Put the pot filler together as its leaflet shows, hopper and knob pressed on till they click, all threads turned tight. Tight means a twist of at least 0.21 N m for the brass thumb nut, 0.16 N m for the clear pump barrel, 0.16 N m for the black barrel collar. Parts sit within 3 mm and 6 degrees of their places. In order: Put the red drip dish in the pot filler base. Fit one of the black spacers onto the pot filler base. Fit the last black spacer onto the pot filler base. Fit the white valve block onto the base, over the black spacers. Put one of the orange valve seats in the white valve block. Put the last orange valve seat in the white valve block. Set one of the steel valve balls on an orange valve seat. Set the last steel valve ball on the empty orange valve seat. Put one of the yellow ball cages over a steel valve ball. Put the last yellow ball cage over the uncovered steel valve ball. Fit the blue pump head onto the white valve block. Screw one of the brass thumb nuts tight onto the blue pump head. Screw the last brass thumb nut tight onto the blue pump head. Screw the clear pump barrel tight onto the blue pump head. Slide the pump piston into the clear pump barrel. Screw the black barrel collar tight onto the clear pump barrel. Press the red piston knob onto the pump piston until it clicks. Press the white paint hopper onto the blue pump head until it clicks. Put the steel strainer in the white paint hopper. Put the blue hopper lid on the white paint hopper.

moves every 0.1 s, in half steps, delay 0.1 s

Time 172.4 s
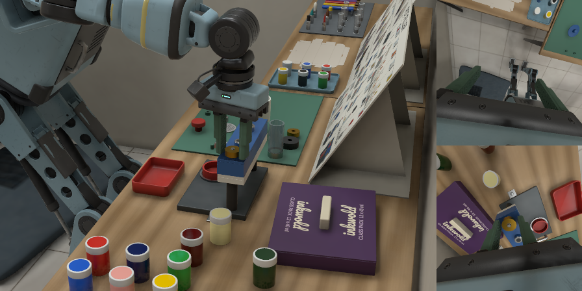C527 R503646532499600500409499542035e434584564 L502590739500600499475499403110e493566810

R500500500500396500500
R500500500500396500500e501496501
R500500500500396500500
R500500500500396500500
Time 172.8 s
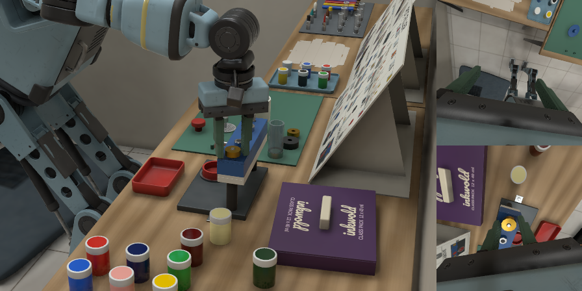C527 R503646532499600500406499466035e434585564 L502590739500600499475499403110e494566810

R500500500500400500500
R500500500500418500500
R500500500500444500479
R500502500500490500500
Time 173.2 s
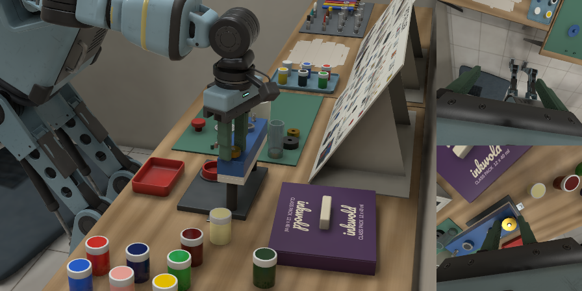C527 R503646532499600500446499416035e433586563 L502590739500600499475499403110e493566810

R500500500500534500500
R500500500500572500500
R500500500500598500500
R500500500500608500500e503490503
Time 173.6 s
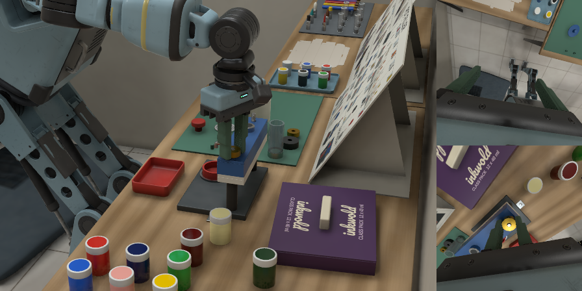C527 R503646533499600500422499437025e433586563 L502590739500600499475499403110e493566810

R500500500500608500500
R500500500500608500500
R500500500500608500500
R500500500500608500500
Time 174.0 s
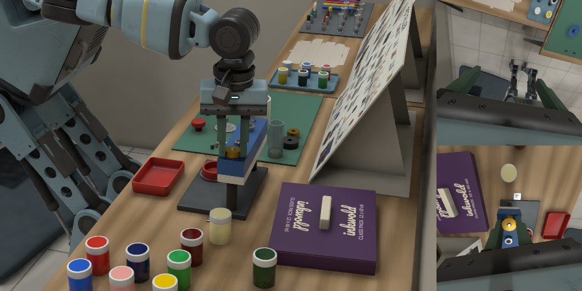C527 R503646533499600500401499512025e434585564 L502590739500600499475499403110e493566810

R499500499500604500500
R499500499500588500500
R499500499500564500500
R499500501500534500500
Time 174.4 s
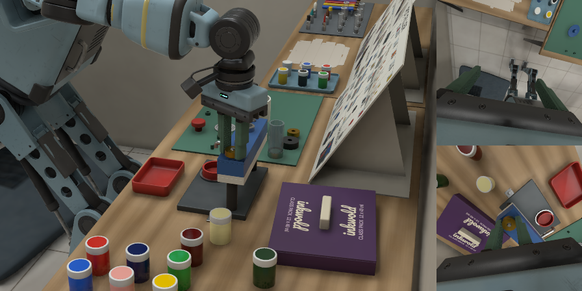C527 R503646533499600500431499572025e434584564 L502590739500600499475499403110e493566810

hold
hold
hold
R497500500500516500500e499492501
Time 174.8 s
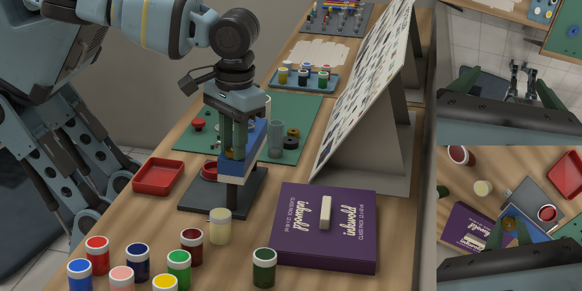C527 R503646532499600500438499578025e434584564 L502590739500600499475499403110e493566810

R497500500500528500500
R497500500500520500500
R497500500500508500500
hold
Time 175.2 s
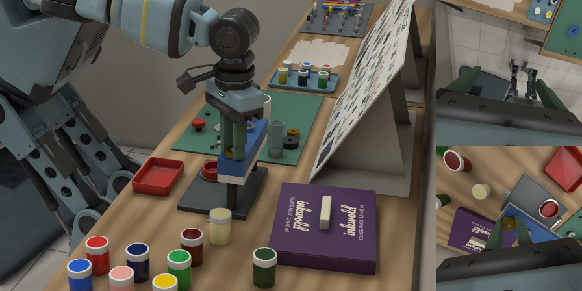C527 R503646532499600500448500585025e434583564 L502590739500600499475499403110e493566810

hold
R500500500500500500500
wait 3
R500500500500500500510
hold
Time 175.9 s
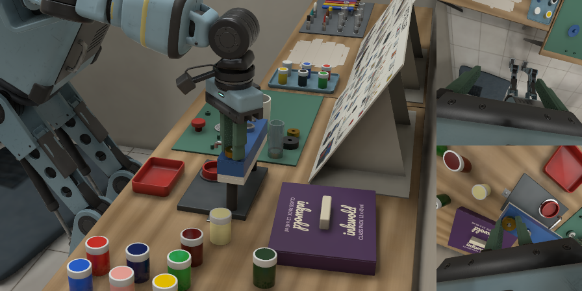C527 R503646532500600500448500585025e434583564 L502590739500600499475499403110e493566810

hold
hold
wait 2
R499480501
R500460503500498500500
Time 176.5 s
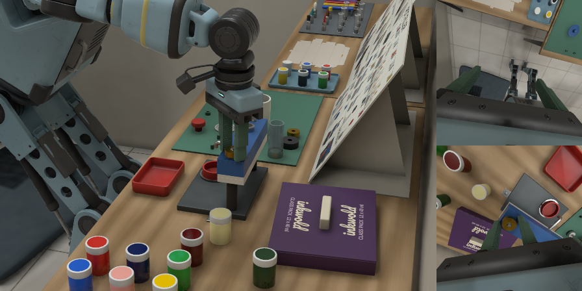C527 R503646532499600500448500585035e434583564 L502590739500600499475499403110e493566810

R507452518500480500500
R516458535499458501500
R523470551499438501500
R527480561500426500508
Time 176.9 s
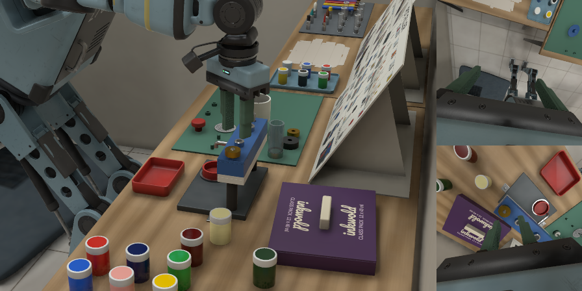C527 R506636538499600500431500573035e434580565 L502590739500600499475499403110e493566810

R528490565500422500500
R528496565500422500500
R527500566501422501500e518490513
R528502565500422500500
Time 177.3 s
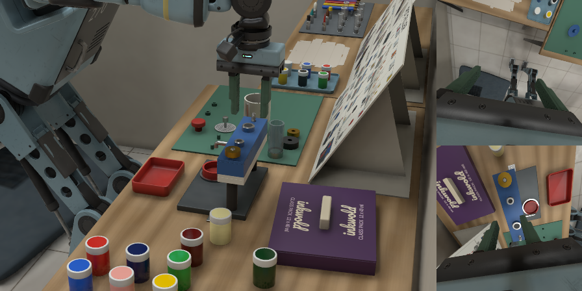C527 R512634551499600499403499523043e436578566 L502590739500600499475499403110e493566810

R528506565500422500500
R527510566500422500500
R527512564500422500500
R527514564500422500500
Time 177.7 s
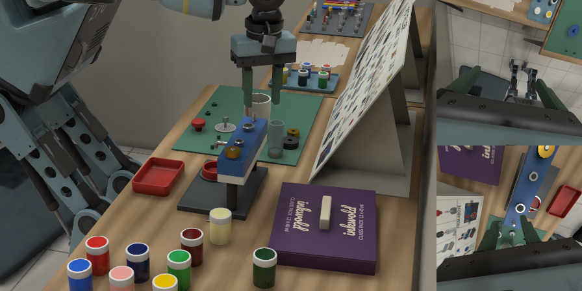C527 R518636565499600499406499465043e441578569 L502590739500600499475499403110e493566810

R528516565500422500500
R528518565500422500500
R527520564500422500500e534504523
R527522564501422501500e531502525
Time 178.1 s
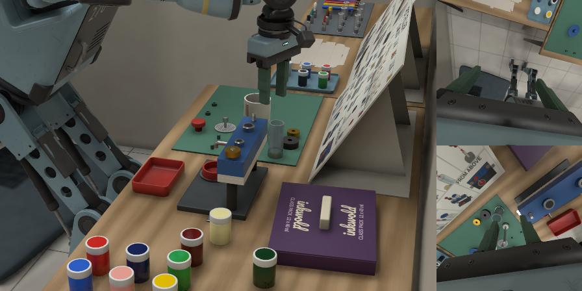C527 R524639579499600499441499419043e448579572 L502590739500600499475499403110e493566810

R527522564501424501500
R528526562500424500500
R527532561500424500500
R527536561500426500500
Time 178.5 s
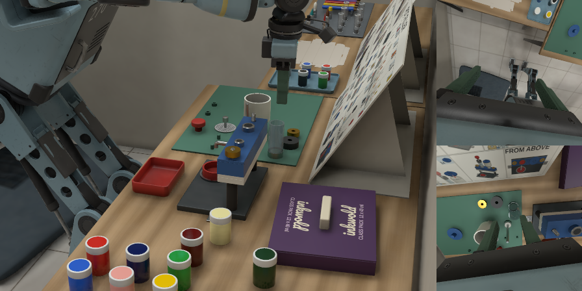C527 R531645592499600499494499400043e455581578 L502590739500600499475499403110e493566810

R526542559501428499500
R524548558501430499500
R521556552500436500500
R520562545500446500500
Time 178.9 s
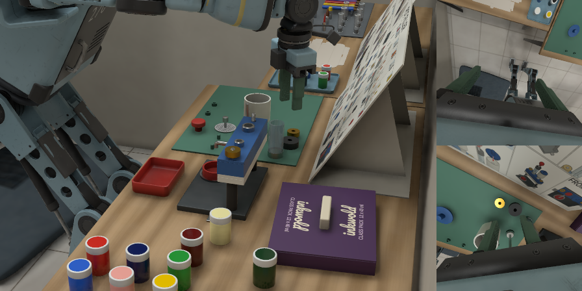C527 R536654605499600499546499411043e463587584 L502590739500600499475499403110e493566810

R513560530500464500500
R506548514500482500500
R501526504500494500500
R501508501
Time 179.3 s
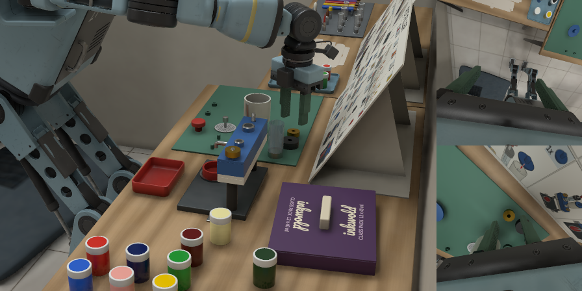C527 R539666610499600499565500424043e467594589 L502590739500600499475499403110e493566810

hold
hold
R500516500
R500532500
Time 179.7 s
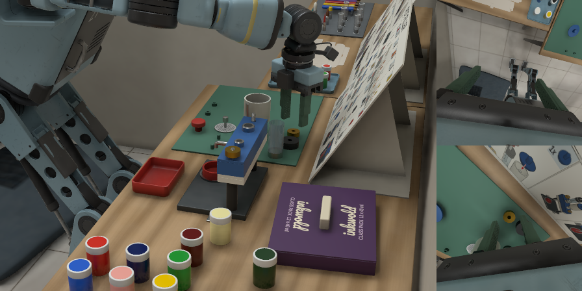C527 R539666610499600499565500424043e468594590 L502590739500600499475499403110e493566810

R500540500
R501534499
R500520500
R500506500
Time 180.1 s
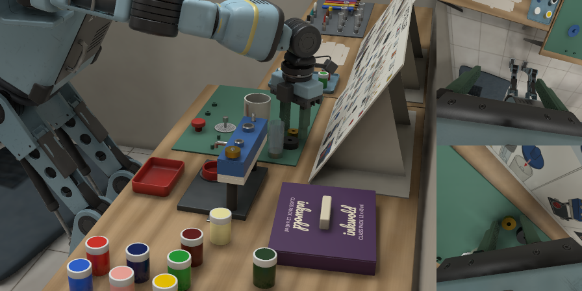C527 R539674610499600499565500424043e468598590 L502590739500600499475499403110e493566810

hold
hold
R500500500500500500476
hold
hold
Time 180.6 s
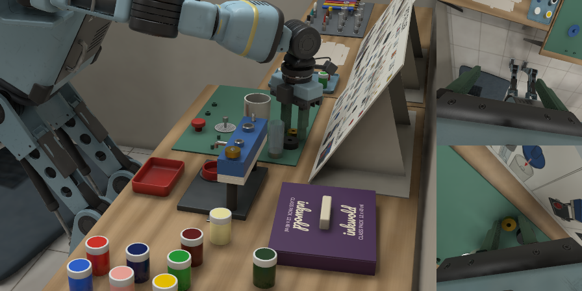C527 R539674610499600499565500424029e468599590 L502590739500600499475499403110e493566810

hold
R500490500e500488500
R500474500
R497454494500490500490
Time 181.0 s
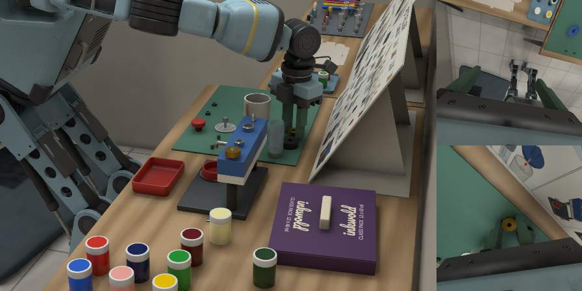C527 R539673610499600499565500424027e468598590 L502590739500600499475499403110e493566810

R489438483500474500500
R482430470500456500500
R477436463500442500500
R476444456501434501500
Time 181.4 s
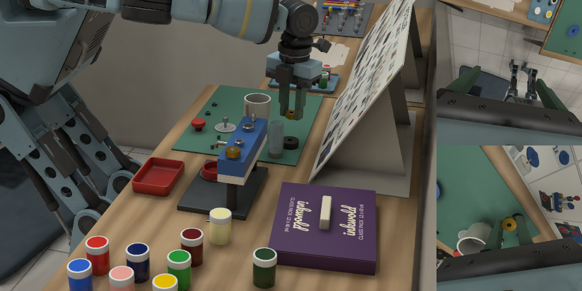C527 R536660606499600498581500442027e465591586 L502590739500600499475499403110e493566810

R473450453501430501500
R473456453500428500500
R473460453500426500500e465480470
R472464452500424500500
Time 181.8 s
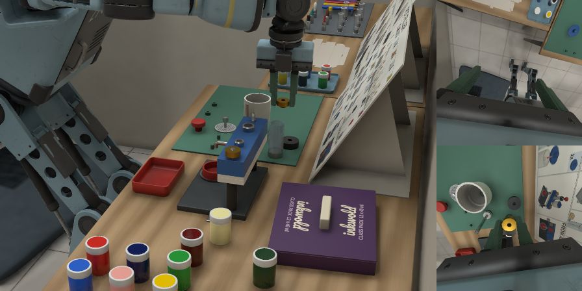C527 R530649596500600499600500490027e457587579 L502590739500600499475499403110e493566810

R473464451500424500500
R472470449499424501500
R472470449500422500500
R472474449500422500500
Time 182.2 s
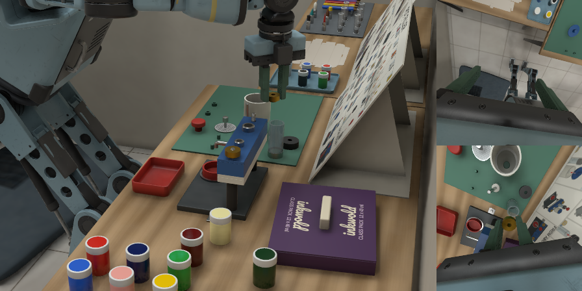C527 R524642586500600499589501545027e450585573 L502590739500600499475499403110e493566810

R472476449500422500500
R470482451499422501500e467494482
R472488452500424500500e467496482
R476498459500436500500e473502485
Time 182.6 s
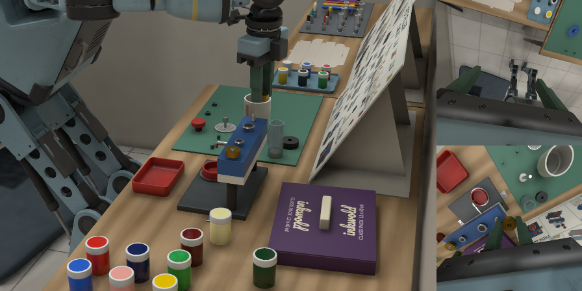C527 R517638575499600500550500587027e442584568 L502590739500600499475499403110e493566810

R484510470500454500500
R491516483499474501500
hold
R500502500499498499500
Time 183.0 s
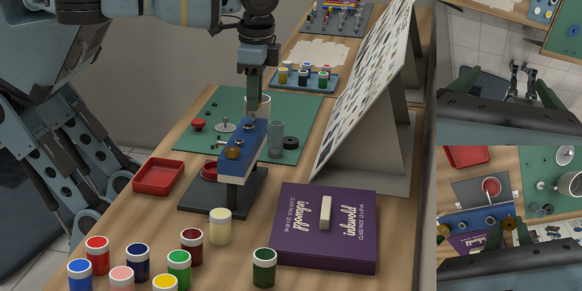C527 R514639569499600500523500597027e438585566 L502590739500600499475499403110e493566810

hold
hold
R500502500
R500506500
